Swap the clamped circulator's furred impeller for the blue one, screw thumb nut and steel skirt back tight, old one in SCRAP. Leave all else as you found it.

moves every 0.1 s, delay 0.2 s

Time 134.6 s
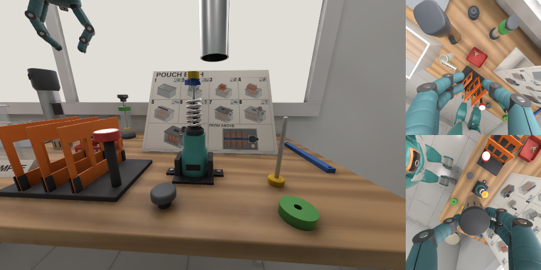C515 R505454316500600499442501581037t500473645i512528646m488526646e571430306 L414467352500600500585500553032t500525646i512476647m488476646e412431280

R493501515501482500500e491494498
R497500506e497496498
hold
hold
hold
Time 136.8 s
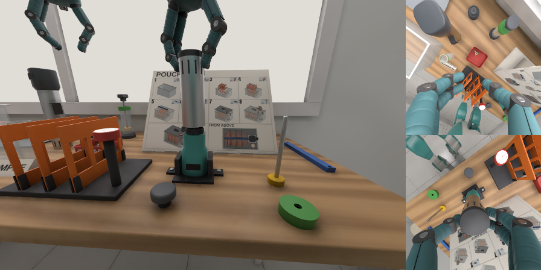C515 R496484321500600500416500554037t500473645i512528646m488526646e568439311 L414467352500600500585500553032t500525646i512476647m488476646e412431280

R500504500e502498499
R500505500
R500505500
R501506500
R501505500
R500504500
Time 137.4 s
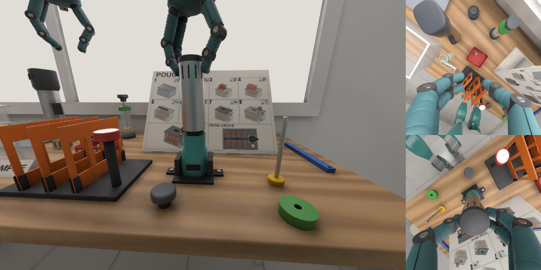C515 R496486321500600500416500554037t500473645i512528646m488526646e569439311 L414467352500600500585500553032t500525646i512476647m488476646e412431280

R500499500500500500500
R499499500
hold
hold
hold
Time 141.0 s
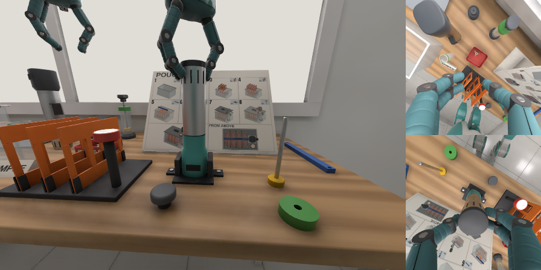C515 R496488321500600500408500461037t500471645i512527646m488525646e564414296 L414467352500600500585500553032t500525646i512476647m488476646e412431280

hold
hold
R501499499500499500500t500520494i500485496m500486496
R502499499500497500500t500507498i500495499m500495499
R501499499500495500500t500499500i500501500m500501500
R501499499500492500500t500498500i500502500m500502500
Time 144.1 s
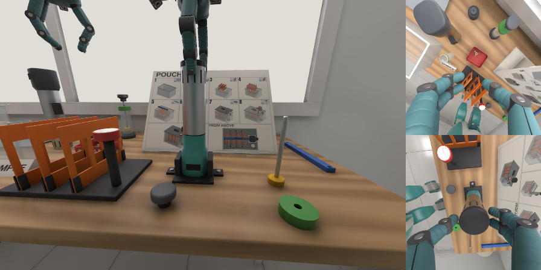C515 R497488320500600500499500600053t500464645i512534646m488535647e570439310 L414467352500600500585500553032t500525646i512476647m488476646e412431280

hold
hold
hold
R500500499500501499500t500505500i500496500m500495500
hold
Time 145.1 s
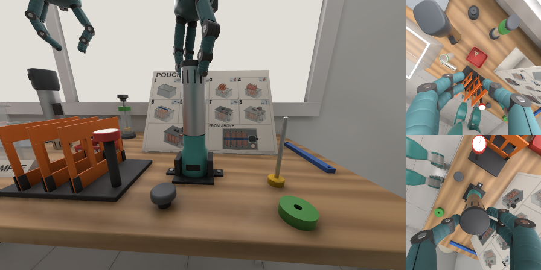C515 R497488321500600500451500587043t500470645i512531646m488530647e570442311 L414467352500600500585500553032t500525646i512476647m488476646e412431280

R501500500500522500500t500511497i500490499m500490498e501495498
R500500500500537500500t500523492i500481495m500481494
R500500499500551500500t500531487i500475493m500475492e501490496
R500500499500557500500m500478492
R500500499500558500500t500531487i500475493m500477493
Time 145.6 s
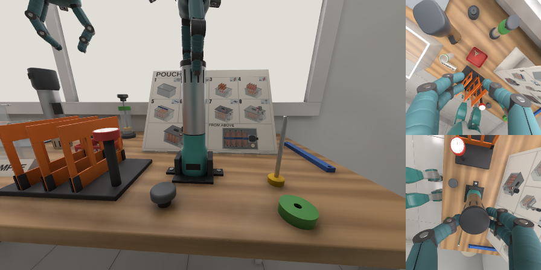C515 R497487320501600500494500600038t500473645i512529646m488526646e570440311 L414467352500600500585500553032t500525646i512476647m488476646e412431280

R500500500500558500500e501488495
R500500500501559500500i500475492
R501500500501559500500
R501500500500558500500
R502500501500558500500e500488494
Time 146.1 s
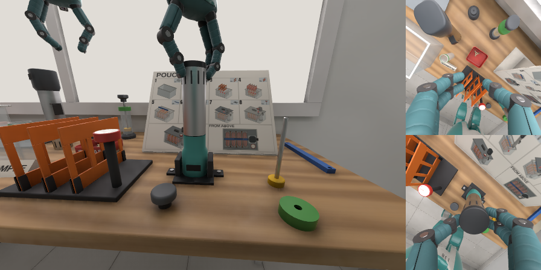C515 R497488320500600500585500552037t500473645i512529646m488525646e570434308 L414467352500600500585500553032t500525646i512476647m488476646e412431280

R502500500500559500500
R502500500500559500500
R503500500500559500500e499487493
R503500500500559500500
R503499500500559500500
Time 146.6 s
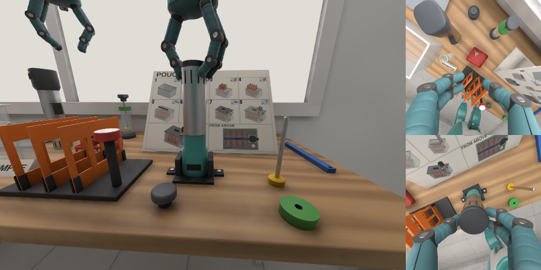C515 R496488320499600500586501450037t500472645i512528646m488525646e570429306 L414467352500600500585500553032t500525646i512476647m488476646e412431280

R503499499500558499500e497486492
R503500499500556499500
R503500499500546500500
R504499498500535500500
R504499498500529500500
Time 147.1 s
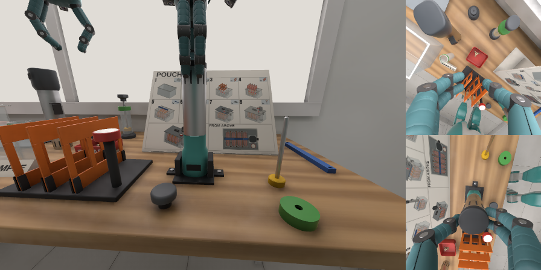C515 R496488321499600501500501400037t500472645i512528646m488525646e568422302 L414467352500600500585500553032t500525646i512476647m488476646e412431280

R503500498500527499500e497491494
R503500497500527499500
R503499497499527499500
R503499497499521500500
R500500500500498500500i500478493
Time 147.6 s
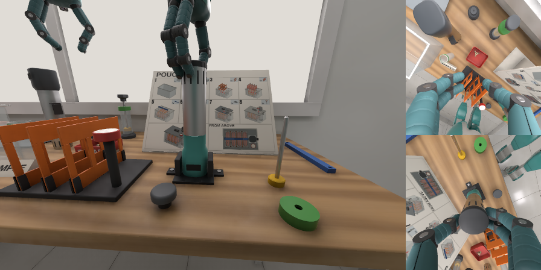C515 R496488321499600501450501414037t500472645i512528646m488525646e567418299 L414467352500600500585500553032t500525646i512476647m488476646e412431280

R499500500
hold
hold
hold
Rt500527489i500481494m500480493
Rt500512497i500492498m500491498
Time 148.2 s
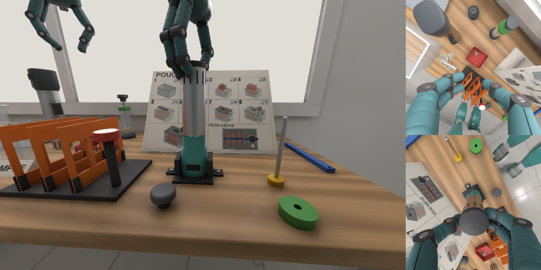C515 R496488321500600501447500415038t500472645i512527646m488527647e567418299 L414467352500600500585500553032t500525646i512476647m488476646e412431280

Rt500499500i500501500m500501500
R499498500t500498500i500502500m500502500
R499493500t500497500i500503500m500503500
R500485500t500497500i500504500m500504500
R502472500t500490500i500510500m500511500
R506462499t500480499i500518500m500518500
R520462498t500481500i500518500m500519500e520496493
R536468498500501500500t500487500
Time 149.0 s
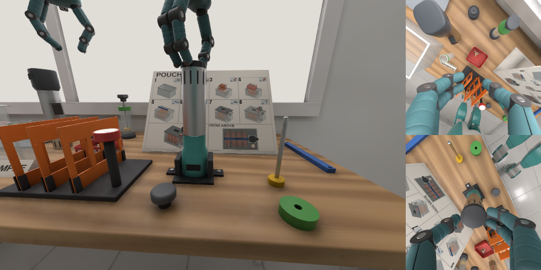C515 R496481321500600501447500415049t500467646i512533646m488532647e567416298 L414467352500600500585500553032t500525646i512476647m488476646e412431280

R545479498t500495500e541505493
R543487497500500500500t500499500e539509494
R532493498e529509495
R519496499
R509498499
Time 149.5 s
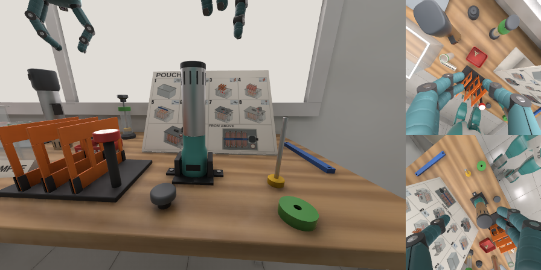C515 R514467320499600501447500415085t500448646i512550646m488550647e584417294 L414467352500600500585500553032t500525646i512476647m488476646e412431280

hold
R500500500
hold
hold
hold
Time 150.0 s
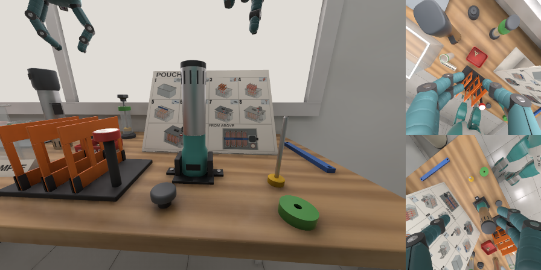C515 R519465319499600501447501415085t500449646i512550646m488551647e588418292 L414467352500600500585500553032t500525646i512476647m488476646e412431280

hold
hold
hold
hold
hold
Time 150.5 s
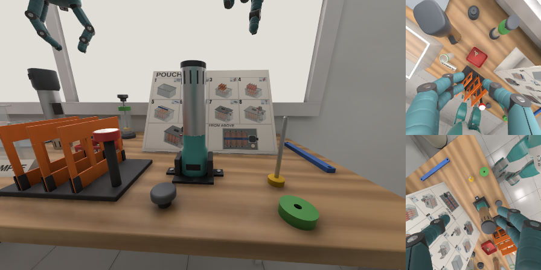C515 R519465319500600501447501415085t500449646i512550646m488551647e588418292 L414467352500600500585500553032t500525646i512476647m488476646e412431280

done
